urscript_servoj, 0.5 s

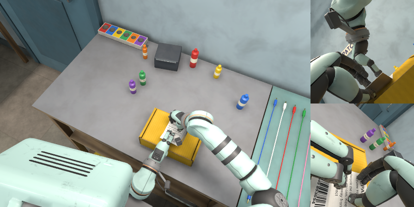R joints 63 44 -54 107 82 -73 34, 489 -35 87, 1 1 -100, 55 84 1, 30, tips 12 18 104, 17 61 105, 4 60 105. L joints 27 9 -66 112 -42 -94 100, 424 -39 100, 85 -1 -53, -53 0 -85, 24, tips 13 -20 105, 18 -57 105, 4 -57 105. Torso joints 234. Base. Camera 109 -140 903, 46 24 -86, 44 -90 -1
servoj([1.1009, 0.7636, -0.9415, 1.8661, 1.4297, -1.2738, 0.5936]) # right
rq_move(162) # right
set_thumb([0.012, 0.018, 0.104]) # right
set_index([0.017, 0.061, 0.105]) # right
set_middle([0.004, 0.060, 0.105]) # right
servoj([0.4641, 0.1563, -1.1573, 1.9474, -0.7369, -1.6378, 1.7505]) # left
rq_move(178) # left
set_thumb([0.013, -0.020, 0.105]) # left
set_index([0.018, -0.057, 0.105]) # left
set_middle([0.004, -0.057, 0.105]) # left
set_torso([0.234])
set_base([0.000, 0.000, 0.0000])

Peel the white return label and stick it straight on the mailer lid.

servoj([1.0955, 0.7629, -0.9435, 1.8628, 1.4262, -1.2709, 0.5890]) # right
rq_move(156) # right
set_thumb([0.013, 0.018, 0.105]) # right
set_index([0.018, 0.060, 0.105]) # right
set_middle([0.003, 0.062, 0.106]) # right
servoj([0.4419, 0.1541, -1.1757, 1.9656, -0.7552, -1.6501, 1.7466]) # left
rq_move(88) # left
set_thumb([0.013, -0.004, 0.105]) # left
set_index([0.018, -0.074, 0.105]) # left
set_middle([0.004, -0.075, 0.105]) # left
set_base([0.000, 0.000, 0.0001])
